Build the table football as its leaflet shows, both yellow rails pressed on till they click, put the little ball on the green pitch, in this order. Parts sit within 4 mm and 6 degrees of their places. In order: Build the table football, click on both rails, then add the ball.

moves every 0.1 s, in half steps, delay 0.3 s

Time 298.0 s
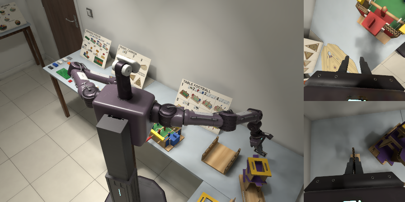C543 R666824476533590472433502426005e589730456 L448828595516591539482541411033e371726567

R489400499516502494500
R482428497510500496500
R476462497506502500500
R473476497504502499500e493488482 Le505500503
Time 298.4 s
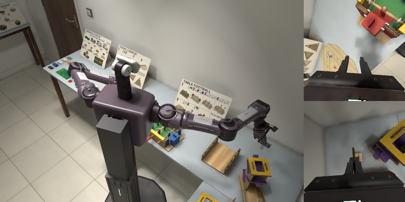C543 R665801476537591482432513427005e586728441 L448828595516591539482542411033e371726567

R473476497504502499500e492474478 Le505500503
R472474492503502500500e491470481 Le505500503
R468474494503502500500e490470479 Le505500503
R440480489503504500500e478462466
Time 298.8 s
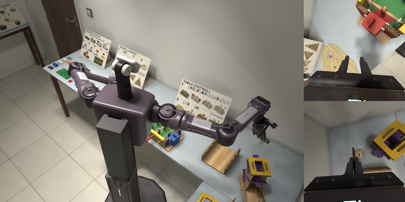C543 R660792476538592486432517429005e583729434 L448827595516591539482542411033e371726568

R409488481503506503500e467458449
R396502472498510504500e465460454
R396516463494512505500e470454468
R401530456488514508500e478448487
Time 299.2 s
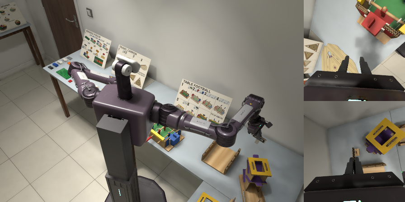C543 R650788474537592487430519431005e579721427 L448828595516591539482541411033e371726568

R405540452484516509500e487444503
R408546450484516509500e492446515
R413548449485516507500e496450522
R421546449487514506500e498452528
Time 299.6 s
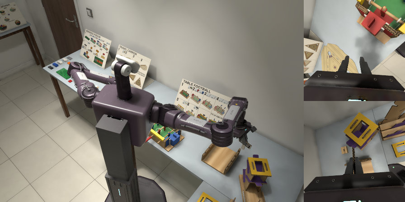C543 R628792466532592478423512437005e572710419 L448827595516591539482542411033e371726568

R431542454490512504500e501458528
R450530467496508501500e501476520
R469518479498504501500
R484508490
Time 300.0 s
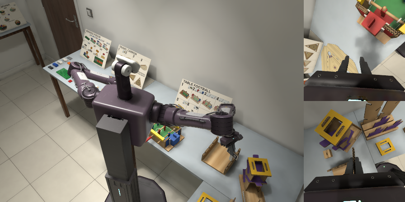C543 R610803455525590465416501445005e570698423 L448828595516591539482542411033e371726568

hold
R499498498
hold
hold
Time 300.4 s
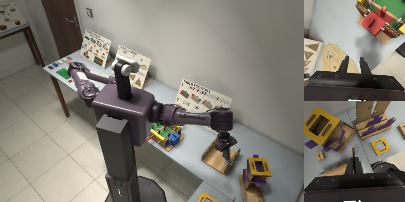C543 R604807451523590463415500448005e570695426 L448828595516591539482542411033e371726568

hold
hold
R500500497
hold
R497498497
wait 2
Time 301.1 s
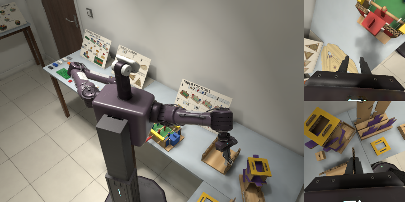C543 R605807451523590463415500448005e570695426 L448828595516591539482542411033e371726568

B501501500
B502506501
R497498500 B504513503
B507520505
B509527507
B511533508
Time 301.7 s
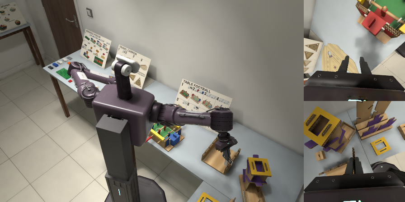C543 R604807452523590463415500448005e569695426 L448827595516591539482542411033e370726568

B513539509
B514544510
B516549512
B517553513
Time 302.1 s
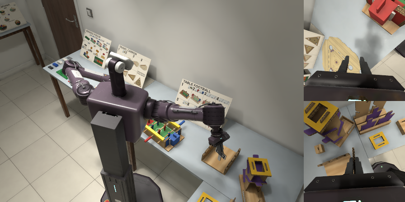C543 R594807462524590463416500446005e561695436 L435828603516591539484542410033e358726574

B518557514
B520561514
B521563515
B521565515
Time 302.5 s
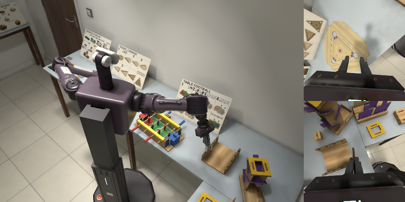C543 R577807481525590464418500443005e544695453 L413827615514591540487542410033e337726584

B521566516
B521567516
B521567516
B521566516
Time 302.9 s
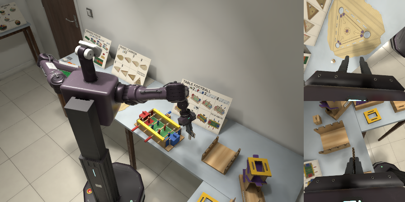C543 R552807504527590465421500439005e521695475 L382828631512591540492541409033e308726596

B521565516
B521563515
B520559514
B518555513
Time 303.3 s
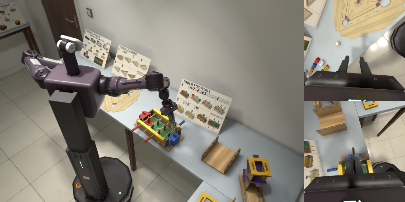C543 R525807527528590467424500435005e495695497 L349828646510591541496542409033e277726607

B516552512
B515547511
B514542510
B512536509
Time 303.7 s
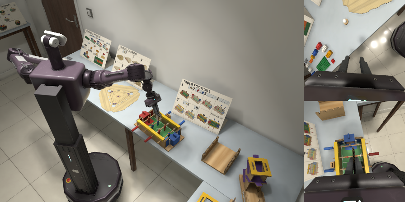C543 R500806548530590468427500432005e471695516 L319828658509591541500541409033e249726616

B510530507
B508524506
B506518504
B504511502
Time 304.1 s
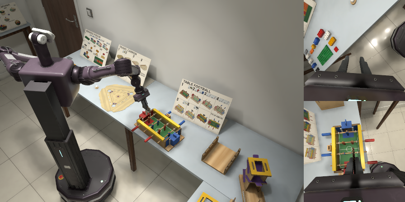C543 R481806561531590469429500430005e454695528 L296828666507591542503541409033e228726622

hold
hold
hold
R517504498
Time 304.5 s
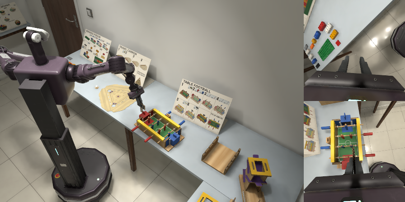C543 R473806567532590469430500429005e446695534 L287828669507591542504541409033e219726624

R534506502
R561510506
R584516509
R599520507500502500500
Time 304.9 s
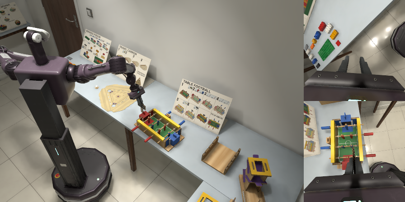C543 R475807567531590469430500429005e446695534 L288827669507591542504542409033e219726624

R603520506
R602518507502500499500
R597516508
R593516509
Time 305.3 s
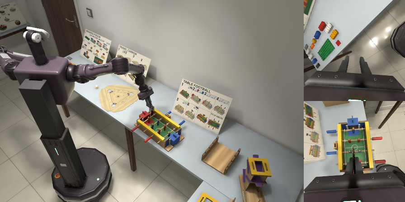C543 R493811568530590469429499429005e450700538 L287828669507591542504541409033e219726624

R583514507
R559510504500502497500
R535506501
R516500500502500499500
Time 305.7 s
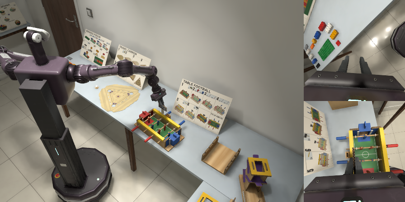C543 R515815570530590469429499430005e455710545 L288828669507591542504542409033e219726624

hold
hold
hold
hold
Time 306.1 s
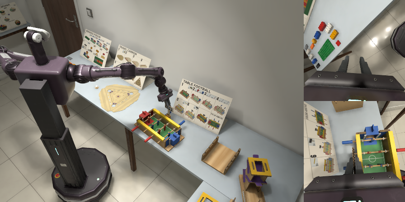C543 R525817571531590469428500430005e457717549 L288828669507591542504542409033e219726624

hold
R497498500
hold
R496498498
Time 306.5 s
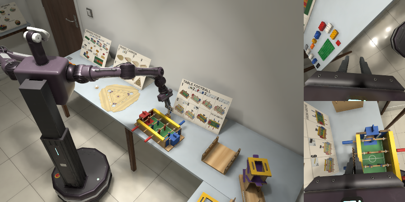C543 R525817571531590469429500430005e457717549 L287828669507591542504542409033e219726624

R496498498
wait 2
R493502498
R490506498
R493506498
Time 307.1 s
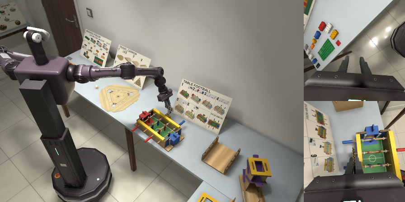C543 R525817571531590469428500430005e457717549 L287828669507591542504542409033e219726624

R496506498
R497508497
R497508497
R497508497
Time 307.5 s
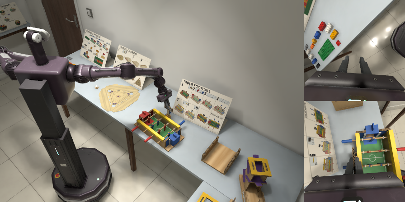C543 R524819571531590469429500430005e457717549 L287828669507591542504542409033e219726624

R499506498
R497504497
hold
hold
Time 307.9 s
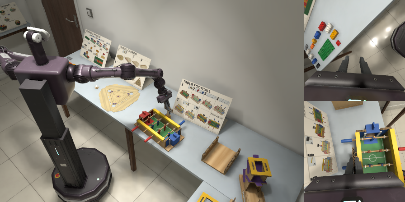C543 R524821571531590469429501430005e457718550 L287828669507591542504542409033e219726624

hold
hold
hold
R497496497
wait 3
R496508495497500500500
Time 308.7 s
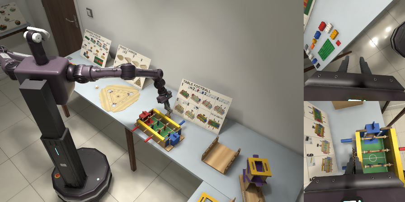C543 R524822571531590469429501430005e457718550 L288828669507591542504542409033e219726624

R496518495
R496522498
R496518498
R496514495
R496510495
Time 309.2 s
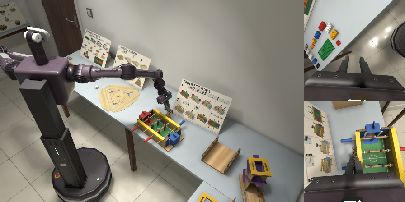C543 R524824571532590469429501430005e457719550 L287828669507591542504542409033e219726624

hold
hold
hold
R496498498501500502519
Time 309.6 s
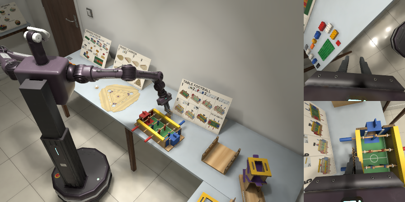C543 R524827571531590468429500430005e458722551 L288828669507591542504542409033e219726624

hold
hold
hold
R497498497
hold
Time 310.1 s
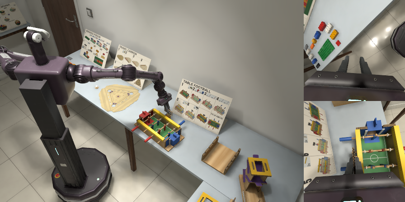C543 R524828571531590469429500430005e458722551 L288828669507591542504542409033e219726624

hold
hold
R493482504
R485466510
R470448523503500500500
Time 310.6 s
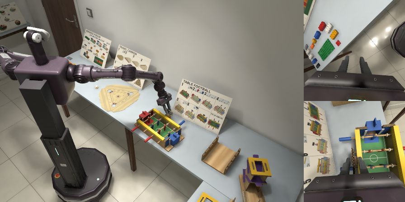C543 R524828571531590469429500430024e458722551 L287828669507591542504542409033e219726624

R453440538507500502522
R436462551515498502500
R421496558524494503500
R415514564528492502500e490478474
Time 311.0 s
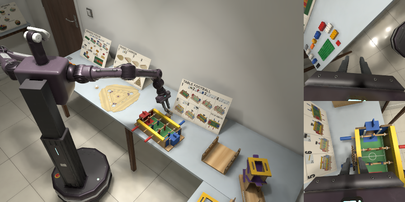C543 R520821574531590470429501430024e457718549 L288828669507591542504542409033e219726624

R415516564530494501500e492486475
R415518564530494498500
R415518564527494498500
R413518562523496502500
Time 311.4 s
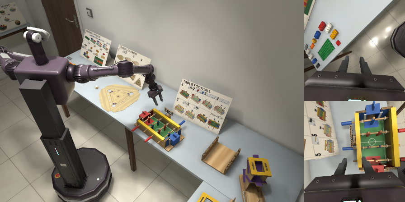C543 R504818587530594485431511428046e454709544 L287828669507591542504541409033e219726624

R415516561518500503500
R412518561514500504500
R414518559511500506500
R415516558509502508500
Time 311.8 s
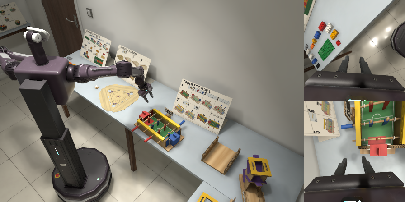C543 R486822602531595506434526429046e454708541 L287828669507591542504542409033e219726624

R412516558508502509500
R411518559508500509500
R412518558509500508500
R412518558508502509500
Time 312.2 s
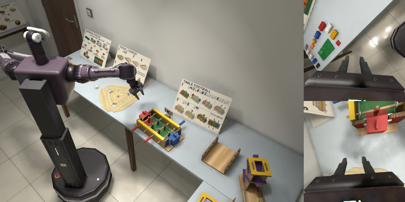C543 R467827615527595514432529433046e456715546 L287828669507591542504542409033e219726624

R412516558509502511500
R412516558509500511500
R414516559508500509500
R412516558508502509500
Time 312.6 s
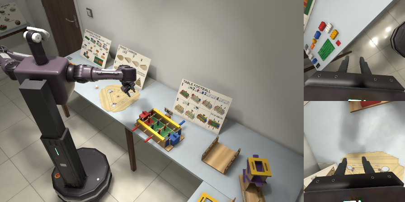C543 R448831629521596520430529435046e458728554 L287828669507591542504542409033e219726624

R412516558509502511500e482558555
R412518558506500510500e479556558
R412516558506500510500e472554562
R412516558506500510500
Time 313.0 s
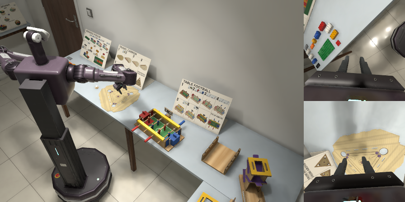C543 R429835643514596526427527438046e456742565 L287828669507591542504542409033e219726624

R414516556505500512500
R413518555501500513500
R411518553498500515500
R410516555495498518500
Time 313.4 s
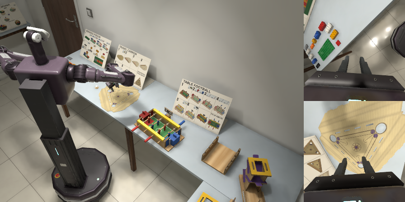C543 R410839656506595530424524439046e451753578 L287828669507591542504542409033e219726624

R411516553493496519500
R411516553496496520500
R413516555499496520500
R419514550500498516500
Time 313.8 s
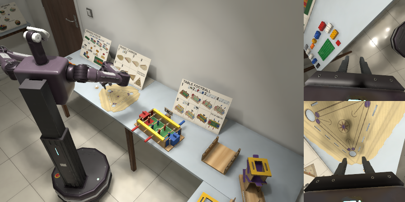C543 R390843669495596528422514438046e440763591 L287828669507591542504542409033e219726624

R429510546502498511500
R448508532504500507500
R470504518
R487500506
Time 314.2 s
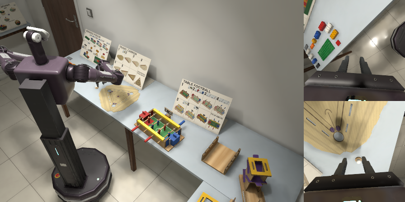C543 R371848682481595526423502436046e427769603 L287828669507591542504541409033e219726624

R498498501503500500500
hold
hold
hold
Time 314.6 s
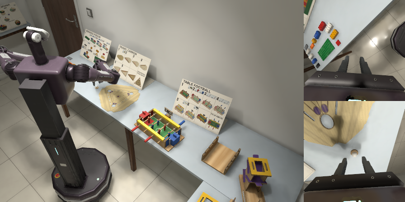C543 R363849687478594527423500436046e420770607 L287828669507591542504542409033e219726624

hold
R503500497
hold
R503500497
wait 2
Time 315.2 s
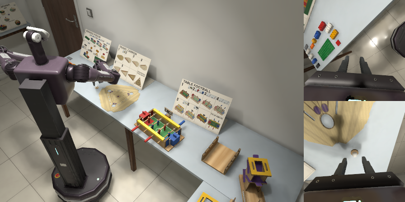C543 R363849687478593528423500436046e421770606 L287828669507591542504542409033e219726624

hold
R499508498
R496518501e489498509
R493530504498498501500
R491536508
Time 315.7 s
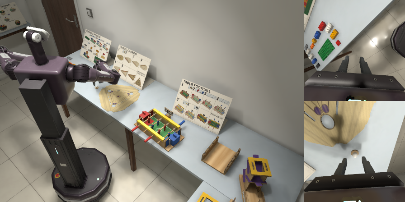C543 R363849687478593528423500436046e421771606 L287828669507591542504542409033e219726624

R491534505501500502500
R493522504
R497516503
R497512500
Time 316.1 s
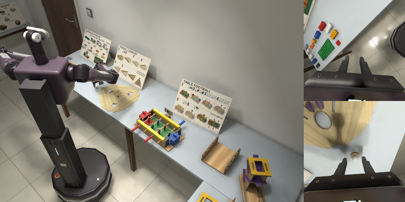C543 R362856688477594527424500436046e418771608 L287828669507591542504542409033e219726624

R497506500
R500500500
hold
R503498497500500500460
